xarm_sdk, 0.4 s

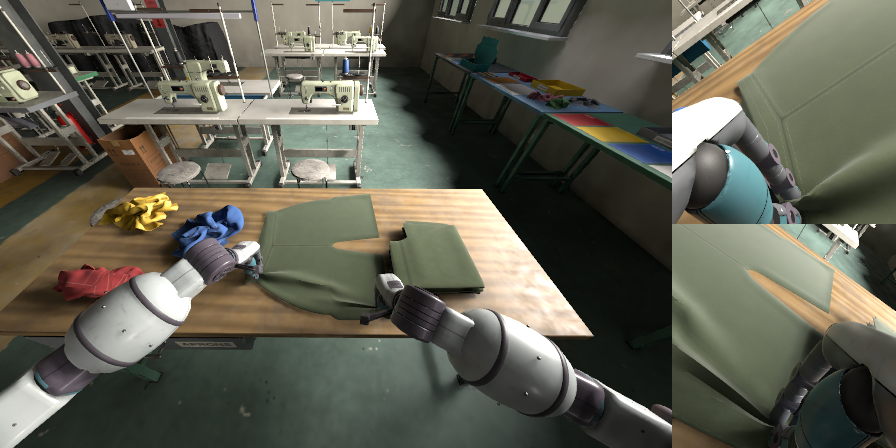R 484 -137 823, 0 0 -100, 100 -1 0, 0, tips 22 47 152, 29 67 154, 6 64 153. L 606 271 822, 0 0 -100, -100 -1 0, 1, tips 21 -43 153, 30 -64 155, 5 -66 154. Base. Head 0 45. Camera 181 0 1472, 71 0 -71, 0 -100 0
right.set_servo_cartesian([483.9, -137.2, 823.3, -179.9, 0.0, 89.5])
right.set_gripper_position(0)
right.move_thumb(22.0, 47.0, 151.7)
right.move_index(29.2, 67.1, 153.9)
right.move_middle(6.5, 63.5, 153.3)
left.set_servo_cartesian([606.3, 271.3, 821.8, -179.7, -0.1, -89.6])
left.set_gripper_position(8)
left.move_thumb(21.1, -43.2, 153.4)
left.move_index(30.1, -63.9, 155.1)
left.move_middle(5.5, -65.7, 153.8)
base.move(0.0, 0.0, 0.0)
head.move(0.0, 45.0)

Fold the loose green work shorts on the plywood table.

right.set_servo_cartesian([490.0, -138.3, 820.6, -179.8, 0.1, 89.5])
right.move_thumb(25.4, 80.1, 136.9)
right.move_index(28.5, 43.2, 143.1)
right.move_middle(6.7, 52.6, 147.3)
left.set_servo_cartesian([612.2, 272.2, 817.8, -179.9, 0.0, -89.5])
left.set_gripper_position(0)
left.move_thumb(26.3, -82.1, 136.4)
left.move_index(28.1, -36.9, 142.1)
left.move_middle(6.5, -53.7, 147.7)
